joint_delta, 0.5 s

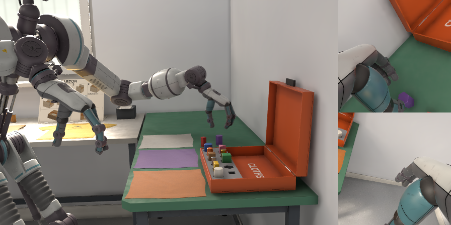R joints 86 81 -68 141 50 -71 64, 537 -296 223, 0 0 -100, 100 1 0, 119, tips 21 -14 152, 30 130 154, 6 130 155. L joints 26 56 5 105 49 -69 14, 655 549 100, 0 -1 -100, -100 -7 0, 46, tips 21 -25 154, 30 -91 155, 6 -91 155. Torso joints 468. Camera 1138 -1027 461, -42 89 -18, 91 42 -4

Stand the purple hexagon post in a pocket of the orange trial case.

R500499500500500499500500t500500500 L495496499496496508496499t500499500i500500500m500500500
